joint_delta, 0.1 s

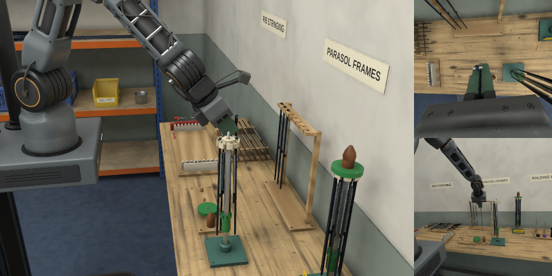R joints 30 18 116 50 26 101, 513 -189 272, 56 6 -82, 11 -99 1, 2. Torso joints 523. Camera 296 -1070 654, 16 90 -41, 98 -18 0

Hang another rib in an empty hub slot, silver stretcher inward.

R578465547531554379498
